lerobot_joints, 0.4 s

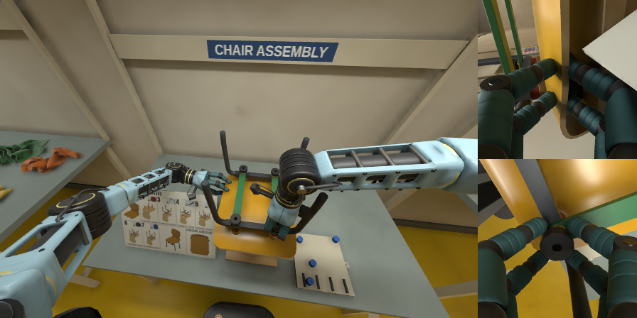R joints 107 37 -107 128 -83 77 -68, 340 -85 1059, 0 0 -100, 91 -41 0, 18, tips 19 -17 131, 19 17 131, -19 17 131, -19 -17 131. L joints 56 36 -82 55 -19 73 61, 512 88 979, -11 -98 -17, 10 16 -98, 1, tips 19 10 130, 19 -7 130, -19 -7 130, -19 11 130. Torso joints 798. Base. Camera 137 8 1502, 72 6 -70, 8 -100 0
{"right_j1.pos": 106.7, "right_j2.pos": 37.5, "right_j3.pos": -106.6, "right_j4.pos": 128.0, "right_j5.pos": -83.3, "right_j6.pos": 77.1, "right_j7.pos": -67.8, "right_grip.pos": 16, "right_thumb_x.pos": 18.5, "right_thumb_y.pos": -16.9, "right_thumb_z.pos": 131.3, "right_index_x.pos": 18.6, "right_index_y.pos": 16.9, "right_index_z.pos": 131.4, "right_middle_x.pos": -18.6, "right_middle_y.pos": 17.1, "right_middle_z.pos": 130.9, "right_ring_x.pos": -18.6, "right_ring_y.pos": -16.8, "right_ring_z.pos": 131.1, "left_j1.pos": 56.0, "left_j2.pos": 35.9, "left_j3.pos": -82.0, "left_j4.pos": 54.9, "left_j5.pos": -19.0, "left_j6.pos": 72.9, "left_j7.pos": 61.1, "left_grip.pos": 1, "left_thumb_x.pos": 19.3, "left_thumb_y.pos": 9.9, "left_thumb_z.pos": 129.7, "left_index_x.pos": 18.6, "left_index_y.pos": -7.0, "left_index_z.pos": 130.2, "left_middle_x.pos": -18.6, "left_middle_y.pos": -6.6, "left_middle_z.pos": 130.5, "left_ring_x.pos": -18.6, "left_ring_y.pos": 10.7, "left_ring_z.pos": 129.9, "t1.pos": 797.7, "forward.pos": 0.0, "left.pos": 0.0, "turn_left.pos": 0.0}

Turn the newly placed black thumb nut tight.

{"right_j1.pos": 104.8, "right_j2.pos": 37.8, "right_j3.pos": -105.0, "right_j4.pos": 128.0, "right_j5.pos": -84.3, "right_j6.pos": 78.6, "right_j7.pos": -117.9, "right_grip.pos": 8, "right_thumb_x.pos": 18.5, "right_thumb_y.pos": -10.9, "right_thumb_z.pos": 131.3, "right_index_x.pos": 18.6, "right_index_y.pos": 10.9, "right_index_z.pos": 131.4, "right_middle_x.pos": -18.6, "right_middle_y.pos": 12.1, "right_middle_z.pos": 130.9, "right_ring_x.pos": -18.6, "right_ring_y.pos": -11.8, "right_ring_z.pos": 131.1, "left_j1.pos": 56.2, "left_j2.pos": 36.2, "left_j3.pos": -82.2, "left_j4.pos": 55.5, "left_j5.pos": -19.4, "left_j6.pos": 72.3, "left_j7.pos": 61.4, "left_grip.pos": 0, "left_thumb_x.pos": 19.0, "left_thumb_y.pos": -15.1, "left_thumb_z.pos": 113.7, "left_index_x.pos": 17.6, "left_index_y.pos": 25.0, "left_index_z.pos": 109.2, "left_middle_x.pos": -19.6, "left_middle_y.pos": 26.5, "left_middle_z.pos": 107.5, "left_ring_x.pos": -19.6, "left_ring_y.pos": -30.3, "left_ring_z.pos": 91.9, "t1.pos": 798.7, "forward.pos": 0.1, "left.pos": -0.1, "turn_left.pos": 0.0}
